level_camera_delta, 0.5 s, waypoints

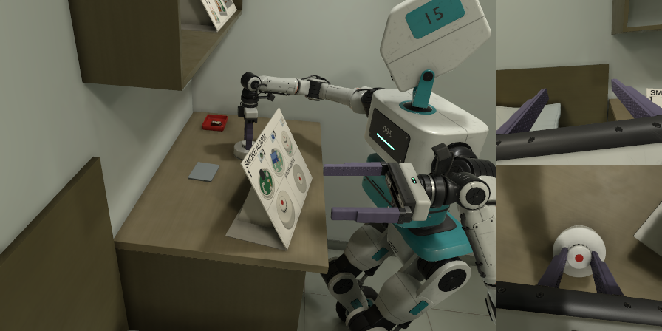R 28 760 1464, 0 100 0, 12 0 -99, 46. L 186 444 667, -100 7 5, 4 -7 100, 128. Base. Camera 814, 2 51 86, 100 -4 0

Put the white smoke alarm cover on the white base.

R500507500500596500490 L500500500
